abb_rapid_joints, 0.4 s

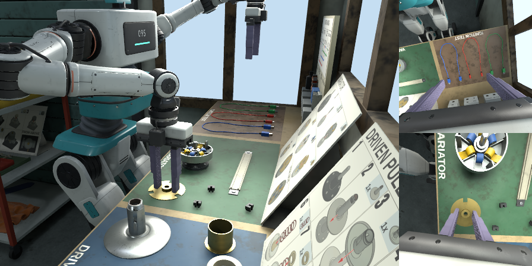R joints 76 72 -89 121 -101 82 -36, 370 -314 817, 0 0 -100, 100 -6 1, 40. L joints 129 51 -110 91 -66 100 -142, 460 300 1081, 0 0 -100, 0 100 0, 128. Torso joints 326. Base. Camera 680 -951 1217, -31 89 -35, 94 33 0
T_ROB_R: MoveAbsJ [75.8,71.5,-88.9,121.1,-100.7,81.8,-36.2], vmax, fine, tool0;
T_ROB_R: g_MoveTo 39.9;
T_ROB_L: MoveAbsJ [129.1,50.6,-110.5,91.2,-65.7,100.2,-141.6], vmax, fine, tool0;
T_ROB_L: g_MoveTo 128.0;
Set_torso [325.7];
Set_base [0.0,0.0,0.0];

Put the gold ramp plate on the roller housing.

T_ROB_R: MoveAbsJ [75.8,71.4,-88.8,121.0,-100.6,81.9,-36.2], vmax, fine, tool0;
T_ROB_R: g_MoveTo 0.0;
Set_base [-0.1,0.0,0.0];
